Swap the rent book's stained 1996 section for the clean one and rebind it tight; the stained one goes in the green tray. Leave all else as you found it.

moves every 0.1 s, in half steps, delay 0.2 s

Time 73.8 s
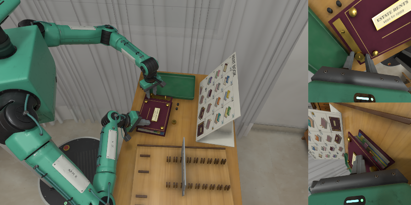C551 R488737410577556531448583480000e444707300 L491737455502600499412501452033e429683525

L500498502502622498500
L498498500502622500500
L498498500502624500500
L498498500500622498500e508474502
L498498500500622498500
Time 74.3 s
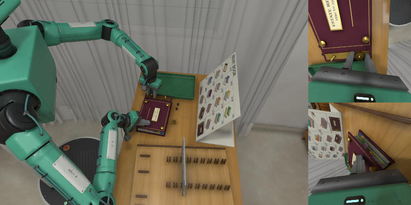C551 R488737410577556531448583480000e445708300 L491737455501600499418502558033e431676527

L498498500502624498500
L498498500502616498467
L498498500500572500500
L498498500500526500500
hold
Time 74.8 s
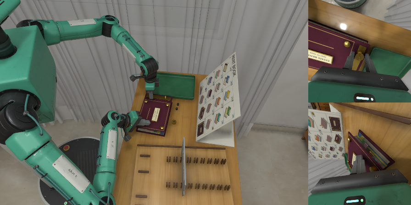C551 R488737410577556531448583480000e444707300 L491737455502600499515500599026e433670527

hold
hold
L498498500498450500500
L498498500498400500500e498512498
L498498500498380502500
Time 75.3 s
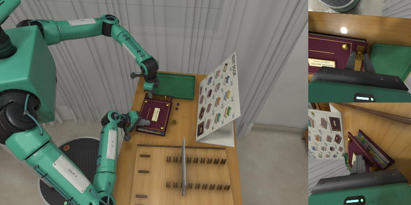C551 R488737410577556531448583480000e444707300 L491737455502600499523500597025e433670527

L498498500496380502500
L498498500496378500500
L498498500498376500500
L498498500498376500500
L498498500496378500500e494522496
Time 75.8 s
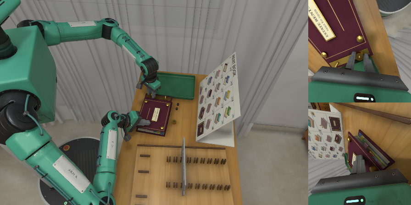C551 R488737410577556531448583480000e445708300 L491737455502600500424501565025e432675527

L498498500496378500500
L498498500498376500500
L498498500498376502500
L498498500498376502500
L496498500498378502500e492526490
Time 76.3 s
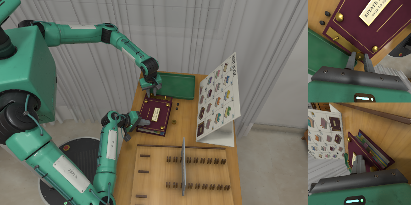C551 R488737410577556531448583480000e445708300 L491737455502600499409501459025e430681526

L496498500498378502500
L496498500496378502500
L496498498496378502500
L496498498496378502500
L496498498496378502500e491530484
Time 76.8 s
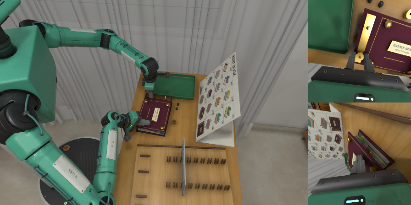C551 R488737410577556531448583480000e444707300 L491737455502600500497500400025e427689523

L496498498496378500500
L496498498496378500500
L498498498496378500500
L498498498496378500500e487538476
L498498496496378500500
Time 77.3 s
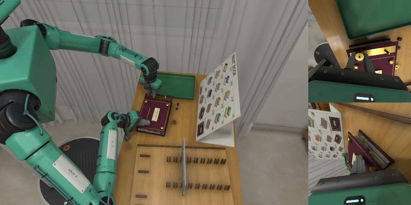C551 R488737410577556531448583480000e444707300 L491737455501600500589499454025e424698518

L498498498496394500510
L498498498498478500508
L498498498500568498500e509474518
L500498500500612498500
L498498500500622498500
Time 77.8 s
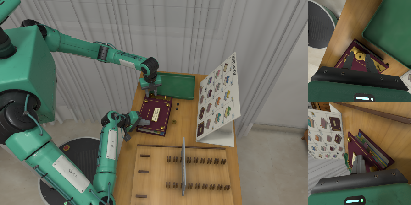C551 R488737410577556531448583480000e445707300 L491737455501600499599499516035e421706513

L498498500500622498500
L498498500500622498500e517460523
L498498502502622500500
L498498502502622500500
L498498500502622500500
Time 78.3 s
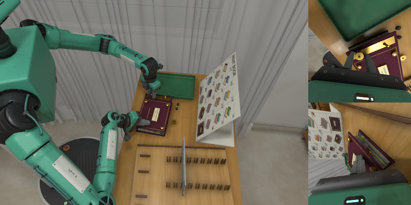C551 R488737410577556531448583480000e444707300 L491737455502600499558498419033e425696520

L498498500500622498500
L498498500500622498500e512464512
L498498500502624498500
L498498502502622498500
L498498502502622500500
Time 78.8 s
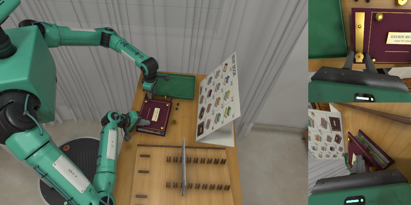C551 R488737410577556531448583480000e445707300 L491737455502600499452500412033e428687524

L500498502502620500500
L498498500500620498500e512470504
L498498500500622498500
L498496500502624498500
L498498500502624498500
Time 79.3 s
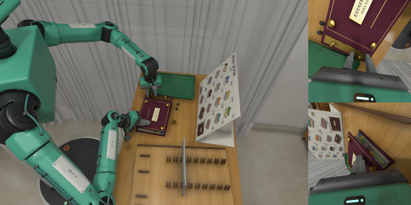C551 R488737410577556531448583480000e444707300 L491737455502600499400502504033e430679526

L498498500502624498500
L498498500502622498500
L498498500502622500500e510474500
L498498500500622500500
L500498502500622498500
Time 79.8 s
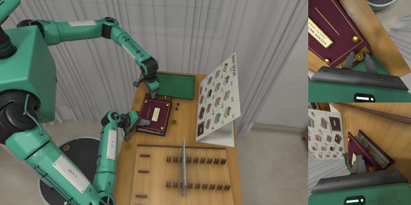C551 R488737410577556531448583480000e444707300 L491737455502600499461501592033e432673527

L500498502500622498500
L498498500502614498467
L498498500502572500500e506486496
L498498500500528500500
hold
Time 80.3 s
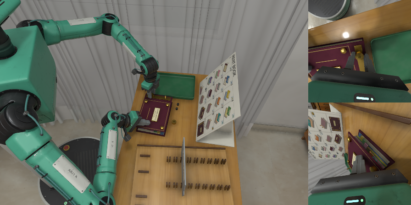C551 R488737410577556531448583480000e445708300 L491737455502600499561500579025e433668528

hold
hold
L498498500500450500500
L498498500498400502500
L498498500498378502500
L498498500498378502500e496516498
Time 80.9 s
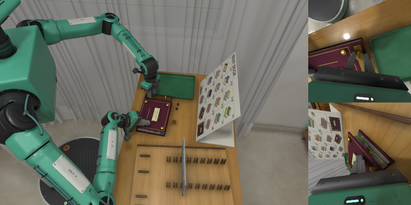C551 R488737410577556531448583480000e444707300 L491737455502600499555500584025e433668528

L498498500498378500500
L498498500496378500500
L498498500496378500500
L498498500496376500500
L498498498496378500500e494522496
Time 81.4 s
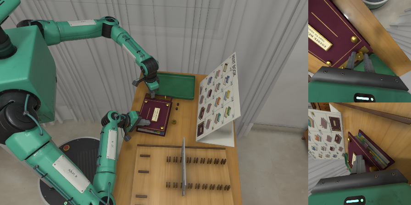C551 R488737410577556531448583480000e444707300 L491737455502600500449501586025e432673527

L498498498496378500500
L498498498498378500500
L498498498498378500500
L498498498496378500500e492526494
L498498498496378502500
